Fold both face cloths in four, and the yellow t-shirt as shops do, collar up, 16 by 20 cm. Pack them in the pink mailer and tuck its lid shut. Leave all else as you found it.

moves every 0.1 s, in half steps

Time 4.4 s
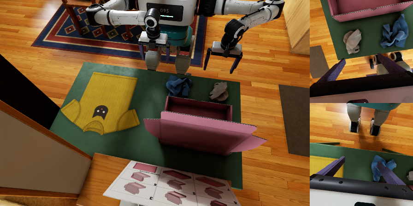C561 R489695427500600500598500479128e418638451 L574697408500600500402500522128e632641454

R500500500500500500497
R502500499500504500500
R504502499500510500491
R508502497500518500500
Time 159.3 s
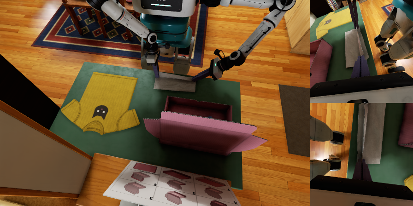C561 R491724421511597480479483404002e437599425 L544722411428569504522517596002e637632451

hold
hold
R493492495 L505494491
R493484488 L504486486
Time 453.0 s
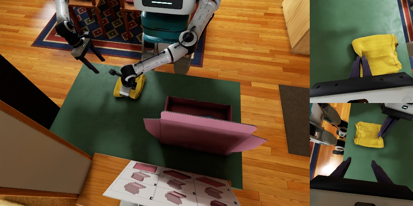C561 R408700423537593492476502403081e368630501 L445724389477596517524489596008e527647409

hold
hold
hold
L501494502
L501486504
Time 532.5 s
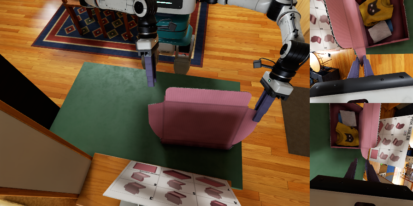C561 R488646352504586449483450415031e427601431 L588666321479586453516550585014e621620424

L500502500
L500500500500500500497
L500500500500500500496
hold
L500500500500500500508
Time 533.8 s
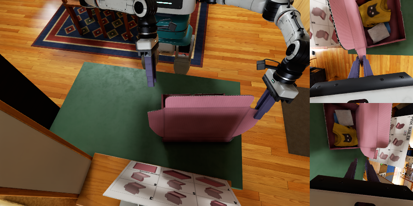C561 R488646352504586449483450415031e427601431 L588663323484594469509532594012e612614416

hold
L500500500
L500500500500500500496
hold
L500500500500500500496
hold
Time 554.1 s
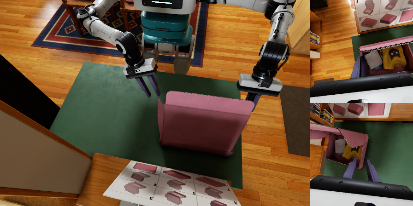C561 R489675356534591475408538511036e418629428 L578668323492591458403502524002e615616419

R504558489516498482500 L498498488507502499500
R504556489518498481500 L498498488506502498500
R507554489515498483500 L500498487506504498500
R508552491508498488500 L500498487509504498500
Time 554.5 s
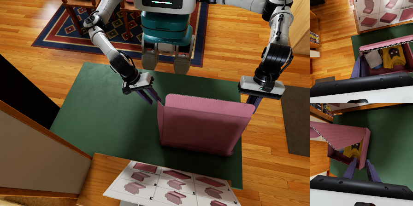C561 R490688353547587487414548515036e422637427 L578667321492593463403502526002e611615415

R512548493504500492500 L500498487509504498500
R515548490501500494500 L500498487508504497500
R520546489499500496500 L500498487508504497500
R521542491498500497500 L500498487506504498500
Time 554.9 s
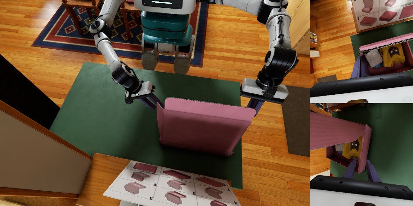C561 R493698352552585489416553515036e427643427 L578666319493595469404502529002e604613411

R518534494498500497500 L500500490506504498500
R512524496 L499500493504502499500
R506512495
R503504498
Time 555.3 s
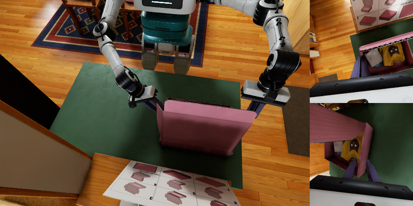C561 R496704351553584489417554515036e430646427 L578665317493596472405502531002e600613408

hold
hold
R500508500
R500516500
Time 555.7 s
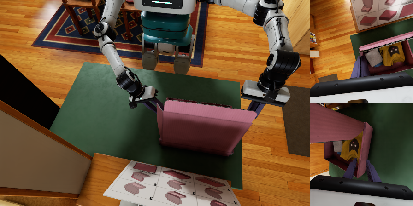C561 R496705351553584488417554515036e430646427 L578665317493596472405502531002e600613408

R498520501499502498500
R498518501
R499518498
R502516499
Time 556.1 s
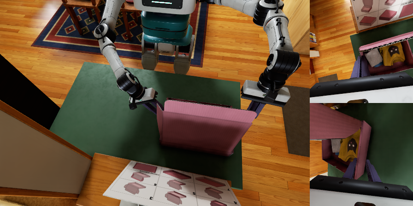C561 R496709351553584487418555515036e429648428 L578665317493596472405502531002e600613408

R500510500
hold
hold
hold
R500504500
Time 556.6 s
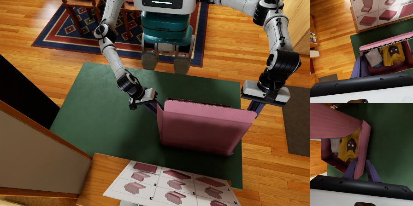C561 R496709351553584487418555515036e430649428 L578665317493596472405502531002e600613408

R500508500
R500510500
R502510499
R500512500
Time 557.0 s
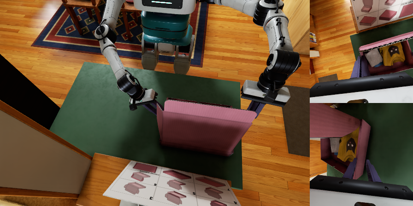C561 R496710351554583487418555515037e430649428 L578665317493596471405502531002e600613408

R500512500
R500512500501500502500
hold
R500514500
hold
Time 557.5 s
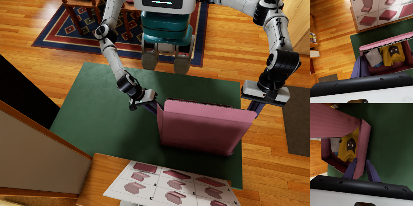C561 R496711351555583488418556515037e430650428 L578665317493596471405502531002e600613408

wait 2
L499502498503500500510
L499502498503500500508
L500502500
L500502500500500500500
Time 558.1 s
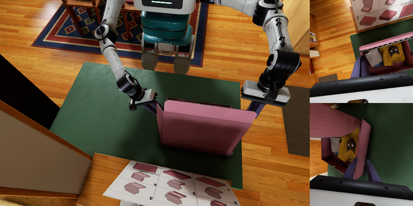C561 R496711351555583488418556515037e430650428 L578665317493596472405502531002e599613408

hold
hold
L499502498501500502511
L500502497
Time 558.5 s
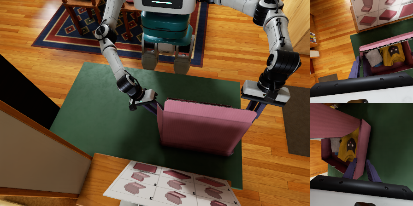C561 R496711351555583488419556515037e430650428 L578665317493596472405502531010e599613408

hold
hold
hold
hold
L502502499500500500510
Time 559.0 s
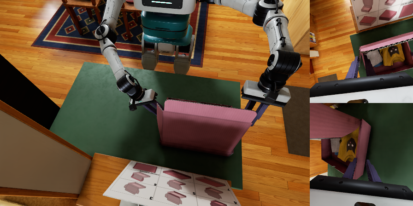C561 R496711351555583488419556515037e430650428 L578665317493596472405502531021e599613408

L503502498
hold
L503502498
hold
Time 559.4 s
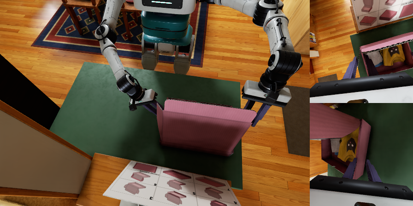C561 R496711351555583488419556515037e430650428 L579665317493596472405502531031e599613408

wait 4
L499502498
hold
hold
hold
L501492504
L503478513502500499503
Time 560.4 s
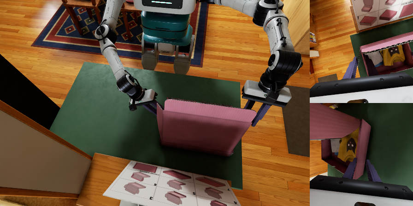C561 R496711351555583488419556515037e430650428 L579665317493596472405502531031e600613408

L507460522
R500512500 L510452528500502500504
L507456525498510497500
L502466519498518491500
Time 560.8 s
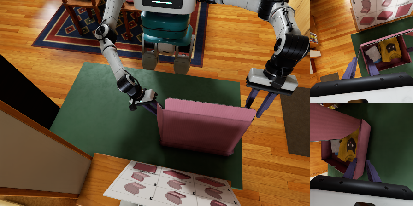C561 R496711351555583488418556515037e430650428 L580656322493596472405503532035e604610412

L497472515497524490500
L493474513496526488504
L488478514496526488500
L483480514497526487500
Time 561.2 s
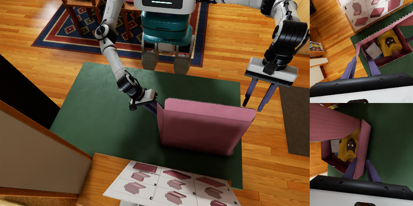C561 R496711351555583488418556515037e430650428 L579649327496595469415513551039e606608414

L482480512496528485500
L479482512494528487504
L477484510496526488500
L476486509496526488500
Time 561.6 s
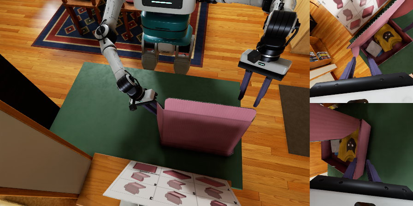C561 R496711351554583488418556515037e430650428 L574645329499594466429524566043e607606415

L475486507496528488500
L477486506496528488503e499486506
L475488504493526488500
L472488504488526489500
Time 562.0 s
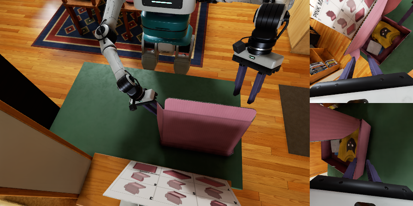C561 R496711351554583488418556515037e430650428 L569641331501592462447533578046e607604416

L473488501487526490500
L472486500487524490503
L469488499487524490500
L468488498487526490500
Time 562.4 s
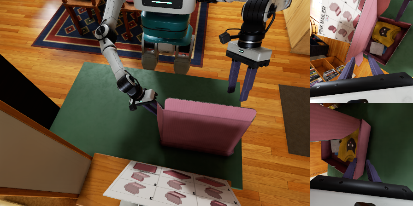C561 R496711351555583488418556515037e430650428 L562638332500588452466545582049e609604417

L466490496487526490500
L463490496485524491500
L461492495485524491500
L461492493487526490504
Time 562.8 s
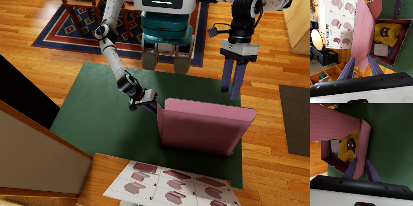C561 R496711351555583488418556515037e430650428 L554636331497582443485556581049e609604418

L459492490487526490500
L459492490487524490505
L460494491488522492500e493494498
L464496490489520493500
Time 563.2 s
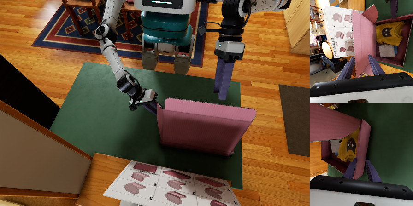C561 R496711351555583488418556515037e430650428 L545634329492577436505564577054e607603417

L473498491492516493500
L482500494495510497500
hold
L499500498
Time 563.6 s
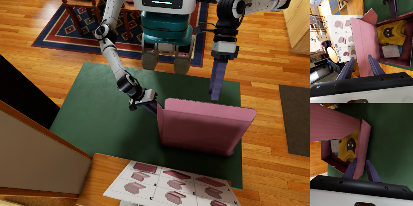C561 R496711351555583488418556515037e430650428 L541633328489574434513567573054e606603416

L502502499500500500500
hold
L500502497
L498502494504500499500
L496504488509500498494
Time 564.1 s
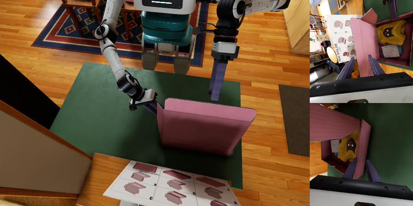C561 R496711351554583488418556515037e430650428 L541633328489575435513566574054e606603415

L494510479516500498500
L493516475520500497488
L494520477522500495500
L495522478520500497494
